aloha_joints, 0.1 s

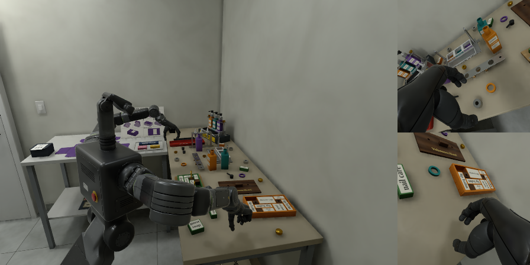R joints 44 120 -64 129 80 -26 25, 305 -461 70, 0 0 -100, 100 0 0, 38, tips 15 20 124, 23 74 125, 7 73 125, -10 40 66, -22 39 60. L joints 109 56 -92 93 93 -64 12, 554 256 204, 0 0 -100, -89 45 0, 68, tips 15 -5 124, 24 -88 126, 6 -88 126, -10 -41 66, -21 -39 60. Torso joints 269. Base. Camera -330 -857 719, 68 66 -32, 69 -72 0
[1.907, 0.976, -1.611, 1.619, 1.615, -1.112, 0.203, 0.71, 0.015, -0.005, 0.124, 0.024, -0.088, 0.126, 0.006, -0.088, 0.126, -0.010, -0.041, 0.066, -0.021, -0.039, 0.060, 0.770, 2.102, -1.116, 2.254, 1.394, -0.458, 0.441, 0.40, 0.015, 0.020, 0.124, 0.023, 0.074, 0.125, 0.007, 0.073, 0.125, -0.010, 0.040, 0.066, -0.022, 0.039, 0.060, 0.269, 0.000, 0.000, 0.000]

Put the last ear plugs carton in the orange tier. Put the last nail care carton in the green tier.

[1.898, 1.002, -1.613, 1.470, 1.682, -1.116, 0.029, 0.71, 0.015, -0.005, 0.124, 0.024, -0.088, 0.126, 0.006, -0.089, 0.126, -0.010, -0.041, 0.066, -0.021, -0.039, 0.060, 0.770, 2.102, -1.113, 2.254, 1.397, -0.460, 0.440, 0.40, 0.015, 0.020, 0.124, 0.024, 0.073, 0.125, 0.006, 0.072, 0.125, -0.010, 0.040, 0.067, -0.021, 0.039, 0.060, 0.268, 0.000, 0.000, 0.000]
